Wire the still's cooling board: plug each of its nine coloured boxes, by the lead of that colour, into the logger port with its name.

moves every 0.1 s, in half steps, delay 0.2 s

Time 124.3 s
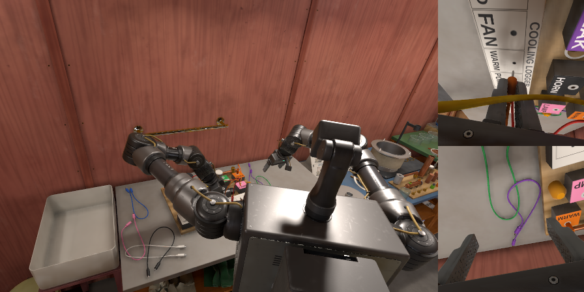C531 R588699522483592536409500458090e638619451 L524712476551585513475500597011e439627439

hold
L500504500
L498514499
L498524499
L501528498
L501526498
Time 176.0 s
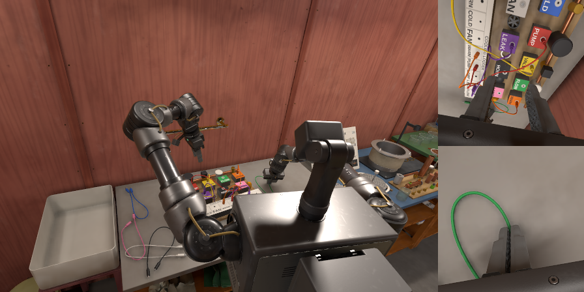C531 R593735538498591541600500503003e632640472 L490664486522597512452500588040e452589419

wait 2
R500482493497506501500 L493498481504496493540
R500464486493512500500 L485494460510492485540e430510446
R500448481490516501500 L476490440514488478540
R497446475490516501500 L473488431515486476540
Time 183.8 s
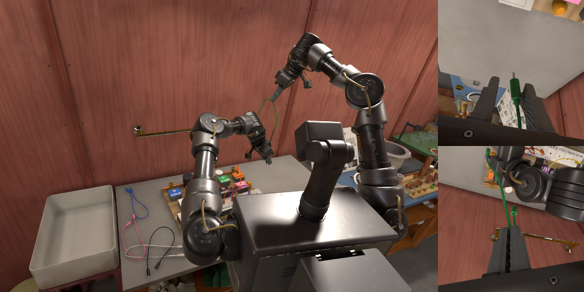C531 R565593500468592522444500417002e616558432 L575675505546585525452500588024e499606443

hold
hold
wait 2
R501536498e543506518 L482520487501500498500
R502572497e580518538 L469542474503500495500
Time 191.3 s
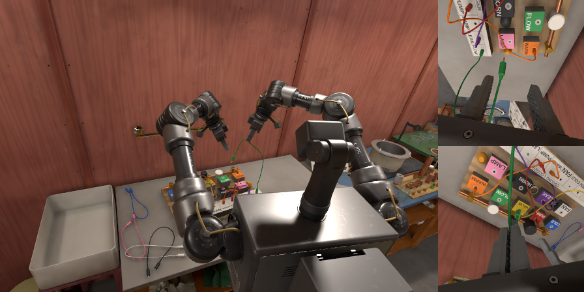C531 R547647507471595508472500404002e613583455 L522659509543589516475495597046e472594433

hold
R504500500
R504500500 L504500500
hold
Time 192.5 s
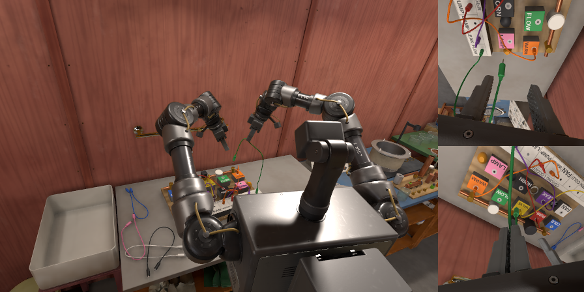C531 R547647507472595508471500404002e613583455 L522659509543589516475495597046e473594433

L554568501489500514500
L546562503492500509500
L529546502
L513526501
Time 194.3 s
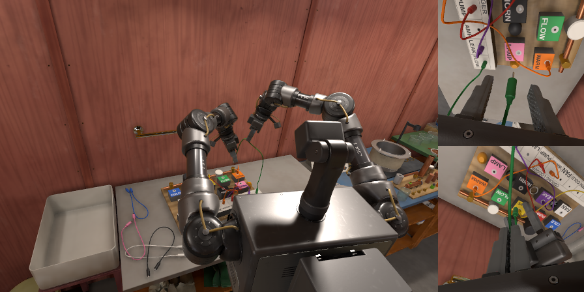C531 R547647507472595508472500404002e613583455 L534676509534594507475502597039e489602441

hold
hold
hold
hold
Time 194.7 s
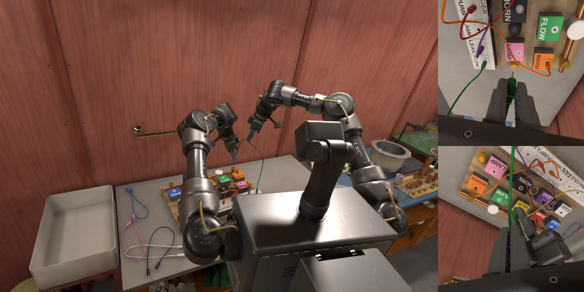C531 R547647507472595508472500404002e613583455 L534676509534594507475502597011e489602441

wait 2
R500500500500500500540
R500500500500500500540
R500500500500500500540
R500500500500500500540
R500500500500500500540
R500500500500500500540
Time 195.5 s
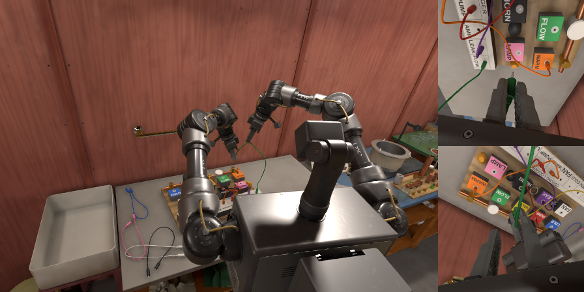C531 R547648507472596508472500404036e613583455 L534676509534594507475502597011e489602441

R500498500500500500540
R501498498500500500531
hold
hold
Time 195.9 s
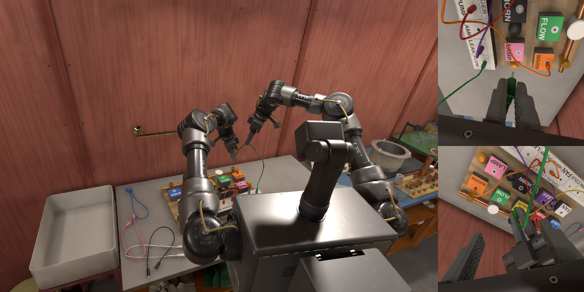C531 R547647507472596508472500404081e613583455 L534676509534594507475502597011e489602441

R500500500
hold
R501488498
R507454497
R518422495 L495500504501496498500
R535412489501500503500 L488500516505484496500
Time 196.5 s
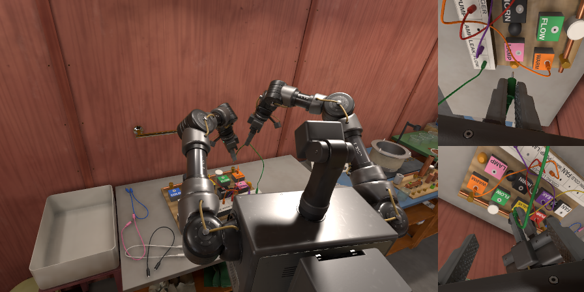C531 R547647507472596508472500404090e613582455 L534676509534594507475502597011e489602441

R558436482501500506500 L481502530507474493500
R580486477502500508500 L475504543507466488500
R598532476503500511500e657510514 L476506549507464488500
R605556476504500512500 L474506552507462488500
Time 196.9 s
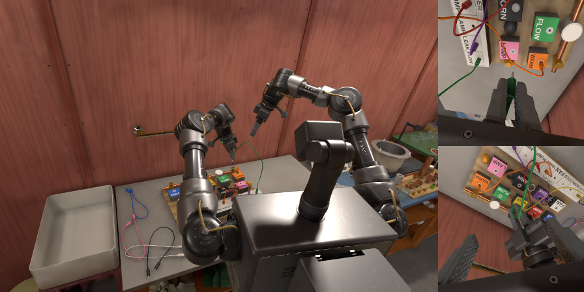C531 R553632505470595509472500404090e618575450 L531676512535593512467500594011e486603441

R603558472504500512500 L474514550507462488500
R600556469503498511500 L470530547510462488500e466538502
R597554469503498511500 L471556538509468489500e469548504
R599556470503498511500 L481586526505478492500e477560507
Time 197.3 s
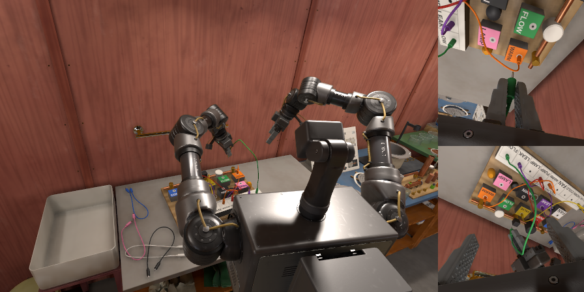C531 R573641500463592512471501404090e648579452 L527678521538589526445500583011e480609442

R600556473501500513500 L493606512502490497500
R600556473501500513500 L500616504
R591550475503500511500 L502606501
R573542478502500508500e579544460 L501588498
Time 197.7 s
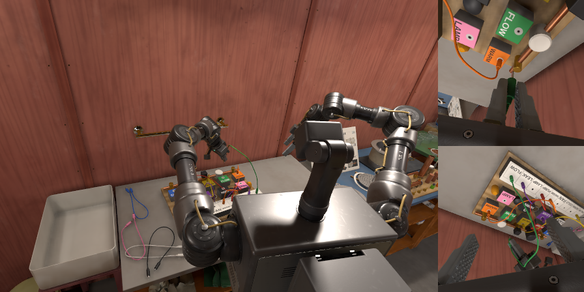C531 R592651494456589513472500404090e675590448 L523693527538586535432501573011e476620443

R551528483501500506500 L499562497
R525514490 L497532498
hold
hold
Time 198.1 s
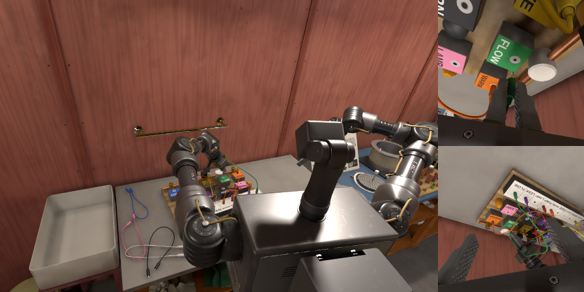C531 R607660490450585515472500404090e691600441 L523711527538586535432500573011e477632445

hold
hold
hold
L500500500
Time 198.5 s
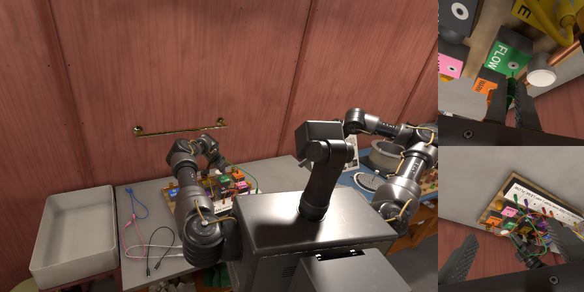C531 R608661490450585515472500404090e692601440 L523712527538586535432500573011e477633445

R497498501
hold
R498498499
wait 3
L500506500
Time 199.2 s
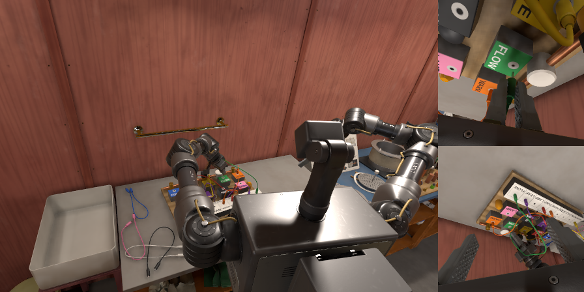C531 R608660490450585515472500404090e692600440 L523712527538586535432500573011e477633445

L502516501
L502526501
L500528500
L498528499
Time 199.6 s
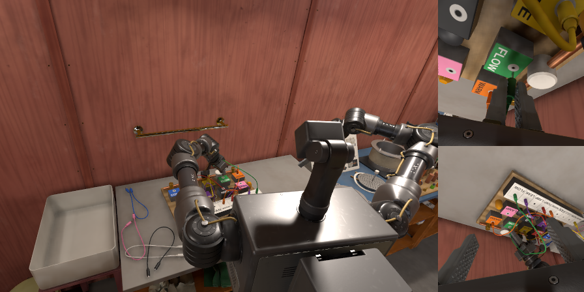C531 R608660490450585515472500404090e692600440 L523714527538586535432500573011e478634445

L498524499
L498526499
L498528499
L498532499
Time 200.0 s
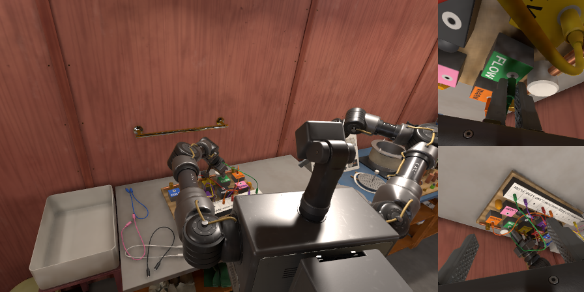C531 R608660489450585515472500404090e692600440 L523717527538585536432500573011e478637445

L498536499497498501500
L498538499
L498540499
L500542500
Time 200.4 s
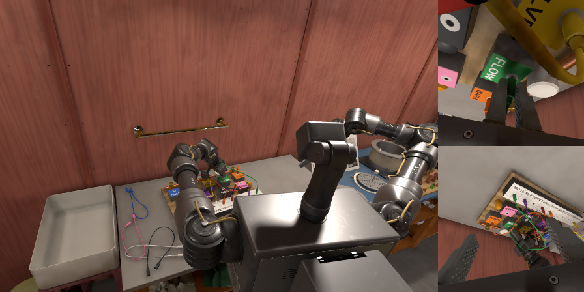C531 R608660489450585515472500404090e692600440 L523718527539584537432499573011e478638445

L500538500
hold
hold
hold
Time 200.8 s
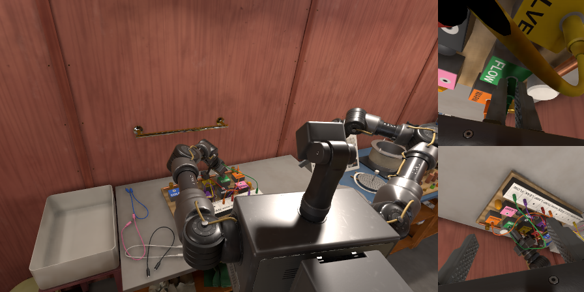C531 R608660489450585515472500404090e692600440 L523719527539584537431500573011e478639445

L498524499495500504522
L498514499
L500510500
hold
hold
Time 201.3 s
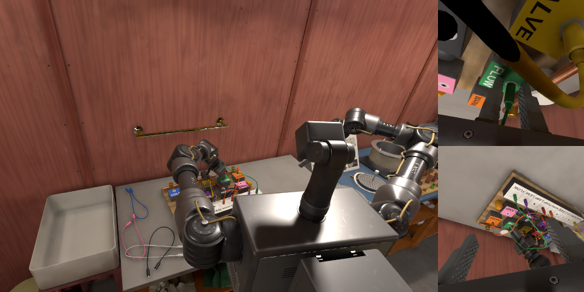C531 R608660490450585515472500404090e692600440 L523720527538585536431500573029e478640445

hold
hold
hold
hold
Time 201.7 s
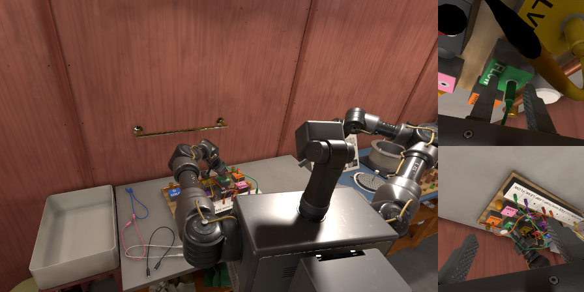C531 R608660490450585515472500404090e692600440 L523720527538586536431500573033e479639445

L489466491
L483430482498500503500
L477396481495500504500
L482388479491502506500
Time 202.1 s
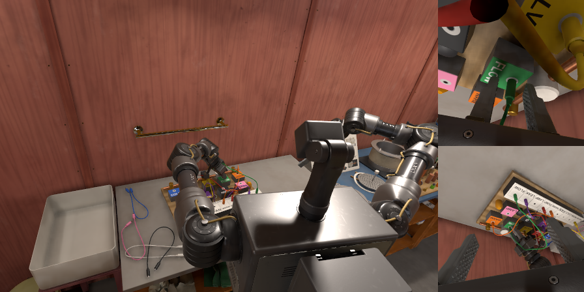C531 R608660490450585514472500404090e692600440 L522717526537586536431500573033e478638445

L485382486491500506500e504406490
L490382489492500509500e514410490
L492382490492500509500e525414490
L494388491493500507500e531426491
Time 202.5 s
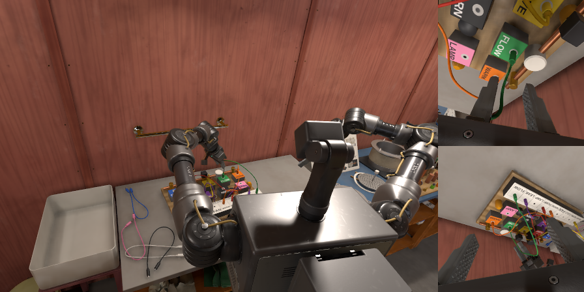C531 R608660490450585515472500404090e692600440 L518695523534589532431500573033e473622443

L493406493494500506500e533438492
L494426494495500504500e530450493
L496460495e520474498
L498484499e509492501
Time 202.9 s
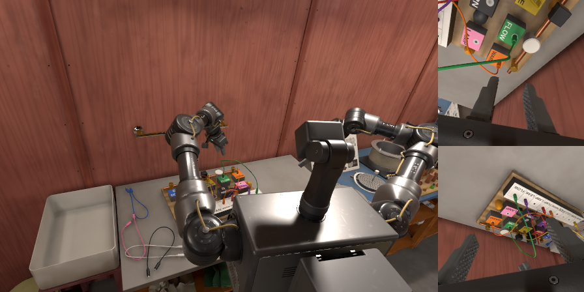C531 R608660490450585515472500404090e692600440 L517674521530591528431500573033e478607441

Le506500502
hold
hold
hold
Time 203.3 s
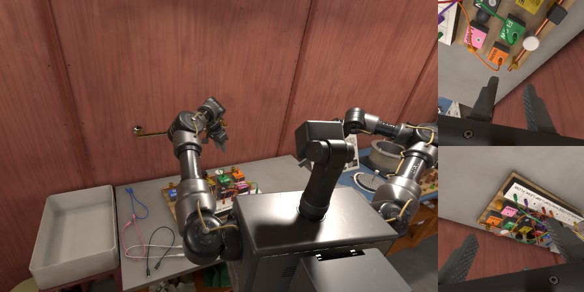C531 R608660490450585515472500404090e692600440 L517671521529592527431500573033e480604440

hold
L500502500499500502500
L500502500
hold
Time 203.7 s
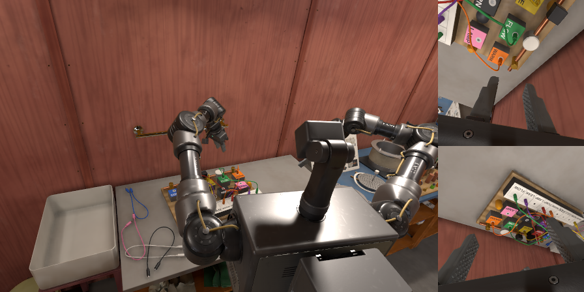C531 R608660490450585515472500404090e692600440 L517671521529592527431500573033e480604440

hold
hold
hold
hold
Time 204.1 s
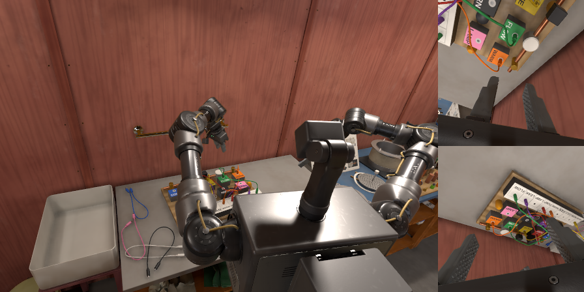C531 R608660490450585515472500404090e692600440 L517671521528592527431500573033e481604440

hold
L475500472496490500540
R498502499500498500500 L450502445490478501540
L425504420486468503540
